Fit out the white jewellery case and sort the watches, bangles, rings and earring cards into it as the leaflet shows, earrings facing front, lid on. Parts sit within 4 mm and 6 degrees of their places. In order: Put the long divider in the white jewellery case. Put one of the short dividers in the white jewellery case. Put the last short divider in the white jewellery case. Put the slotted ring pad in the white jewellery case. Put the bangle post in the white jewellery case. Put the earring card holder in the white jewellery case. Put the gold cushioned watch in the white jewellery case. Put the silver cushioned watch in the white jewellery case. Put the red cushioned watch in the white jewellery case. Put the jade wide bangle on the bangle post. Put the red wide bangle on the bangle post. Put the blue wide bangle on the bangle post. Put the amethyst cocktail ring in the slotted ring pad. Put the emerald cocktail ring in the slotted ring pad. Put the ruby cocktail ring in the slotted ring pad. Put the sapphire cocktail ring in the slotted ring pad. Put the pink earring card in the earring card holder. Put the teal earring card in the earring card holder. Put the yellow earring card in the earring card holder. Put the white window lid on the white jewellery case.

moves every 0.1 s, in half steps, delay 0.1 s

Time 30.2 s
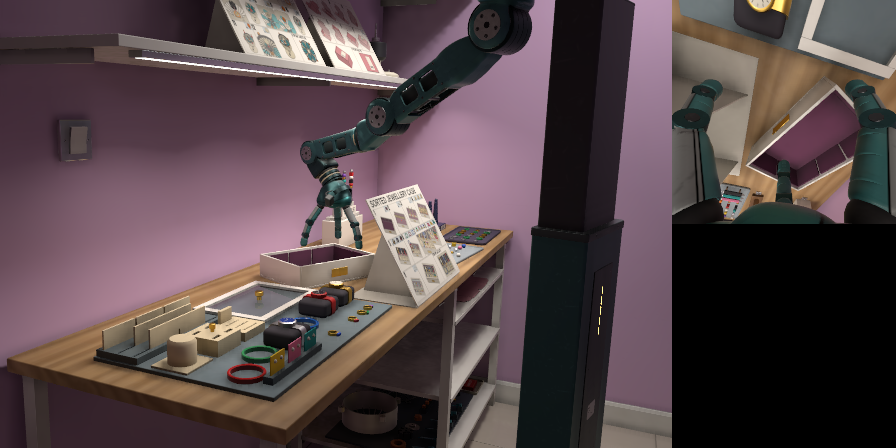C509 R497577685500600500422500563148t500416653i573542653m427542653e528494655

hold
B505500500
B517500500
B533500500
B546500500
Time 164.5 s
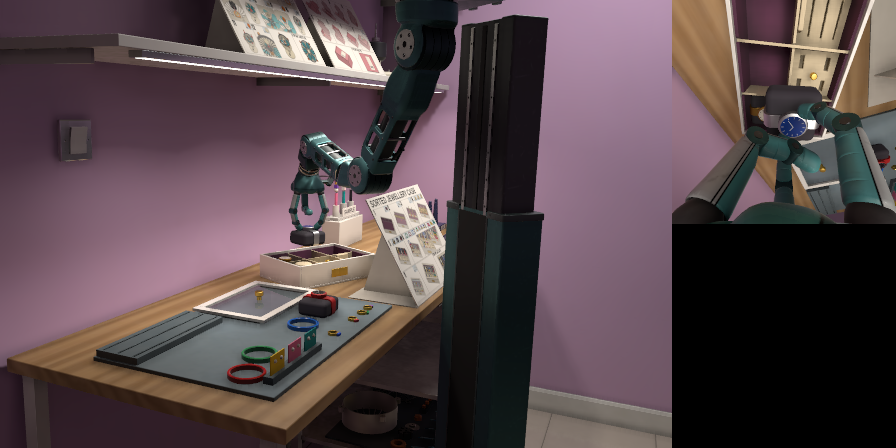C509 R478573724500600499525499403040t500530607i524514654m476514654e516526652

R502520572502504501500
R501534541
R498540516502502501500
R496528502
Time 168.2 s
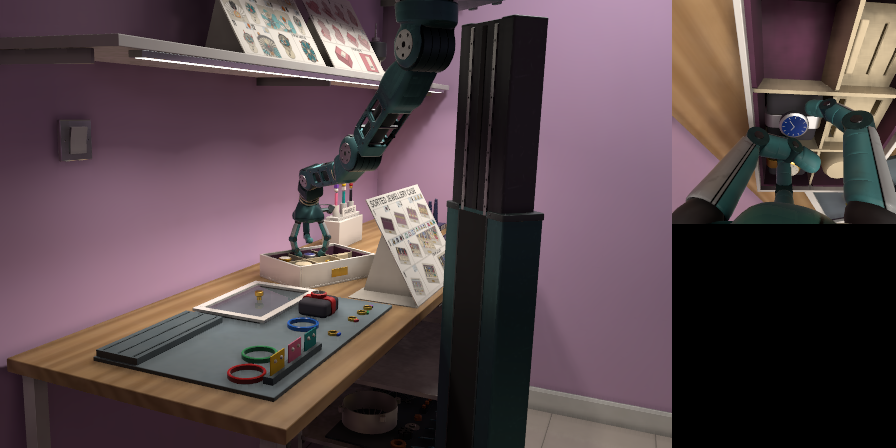C509 R478596734502600500522499402052t500530607i532519653m469518653e512517663

hold
R500476500
R498450496
R491438485
R483442467498498499500
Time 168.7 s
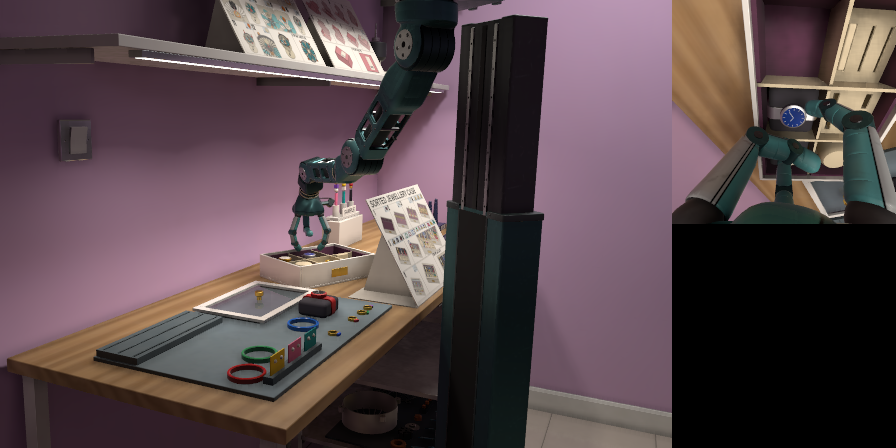C509 R477588733501600500522500402052t500530607i532519653m468518653e513520660

R468462440498494499500
R456486416497492498500
R453502401497492498500
R458504394497494498500
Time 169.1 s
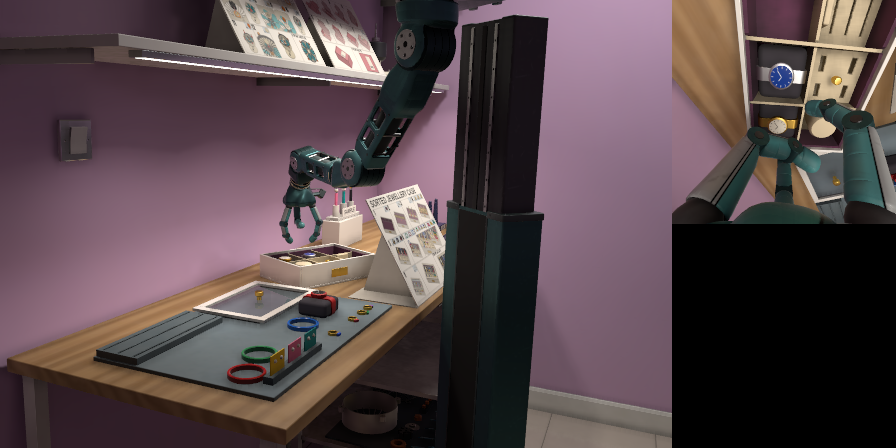C509 R469583718503600499527498404052t500530607i532519653m468518653e513527649

R466502390498494499500
R472500388498492499500
R481498387498492499500
R488496387498494499500
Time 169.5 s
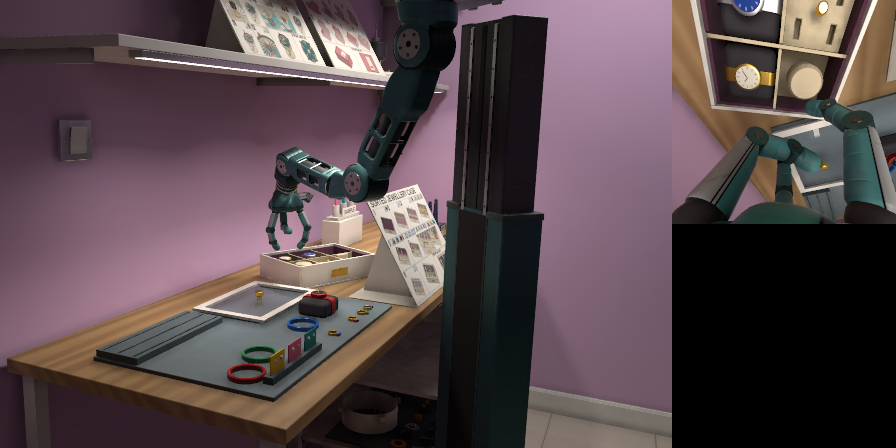C509 R463583694503600499532498405052t500529607i532519653m468518653e515534634

R497492386498494499500
R505488385498494499500
R515484388498494499500
R522482389500494500500
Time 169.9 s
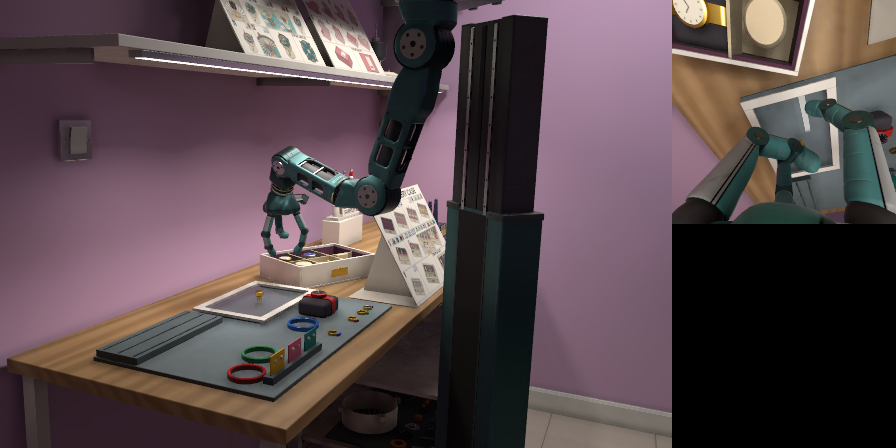C509 R464580670504600499536498407052t500530607i532519653m468518653e523539622

R532478393500494500500
R539472396499494502500
R547468403499496502500
R553464407499496502500
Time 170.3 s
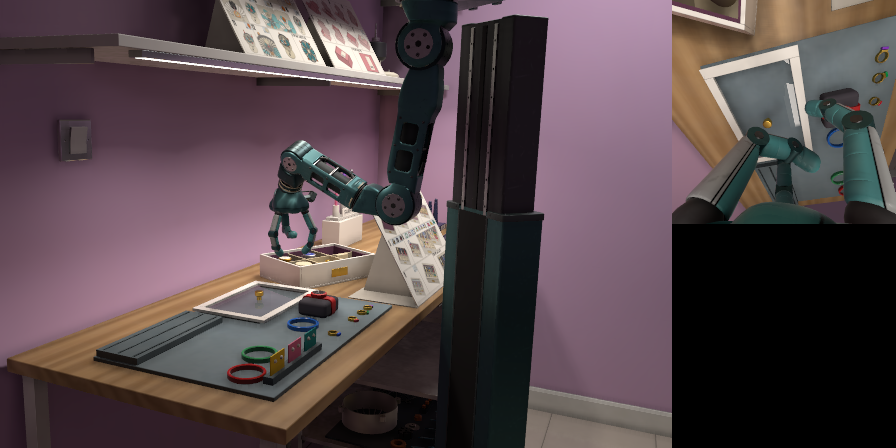C509 R472574648502600501539500408052t500529607i532519653m468518653e535541613

R560460415499496502500
R563458425498496503500
R554464443
R538474464497498500500
